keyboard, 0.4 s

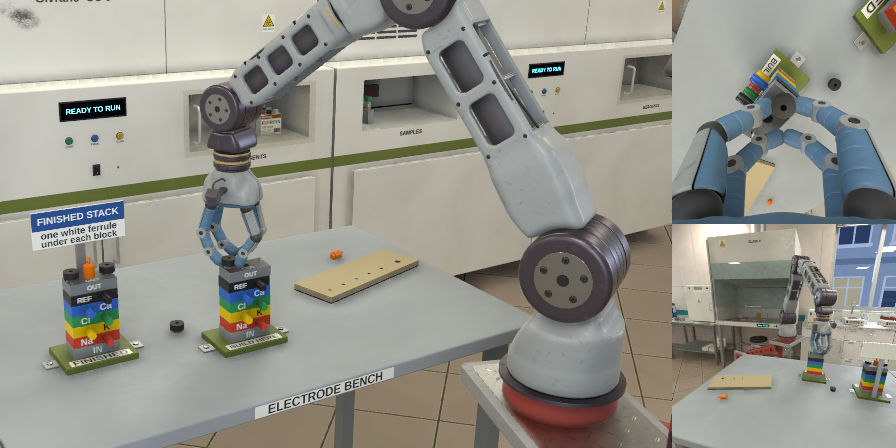R -153 543 1426, 1 100 1, -97 0 26, 18, tips 18 -17 146, 18 17 146, -18 5 142, -18 -6 142. Base. Camera 699, 1 32 95, 100 -3 0

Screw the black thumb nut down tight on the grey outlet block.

> d10 s11 e51 x15
